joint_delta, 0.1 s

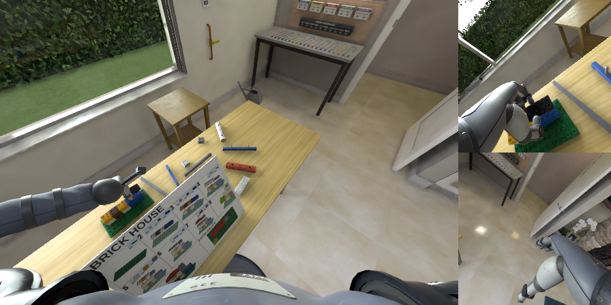R joints -7 125 -9 68 111 -55 29, 477 -698 487, 0 0 -100, 69 -72 0, 96, tips 15 -12 123, 21 106 124, 4 106 125, -13 107 122, -28 104 102. L joints 43 77 -84 121 20 -73 112, 403 409 79, 0 0 -100, -69 -73 0, 16, tips 17 -25 107, 17 -68 107, 6 -45 63, -10 -43 55, -22 -42 51. Torso joints 771. Base. Head 0 52. Camera 125 0 696, 62 0 -78, 0 -100 0

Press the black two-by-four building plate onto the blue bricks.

R499500500500500500500500 L489511497500494507517485t501494498i501505498m500501501r500500500l500500500
